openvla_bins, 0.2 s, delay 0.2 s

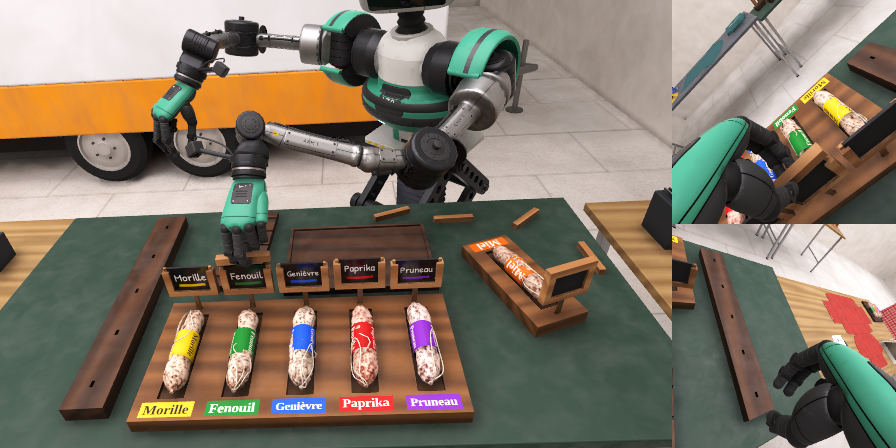R -347 -173 1041, 5 82 58, -72 43 -55, 24, tips 15 27 124, 23 67 126, 6 66 125, -10 40 66, -22 39 60. L -163 57 822, 7 84 54, 11 -54 83, 9, tips 14 -33 123, 23 -59 124, 7 -55 125, -11 -43 56, -22 -42 51. Base. Camera 1485, -5 -82 -57

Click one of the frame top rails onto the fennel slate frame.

128 128 128 128 128 128 64 128 128 128 128 128 128 128 128 128 128 128 128 128 128 128 128 128 128 128 130 129 0 128 128 128 128 128 128 128 128 128 128 128 128 128 128 128 128 128 128
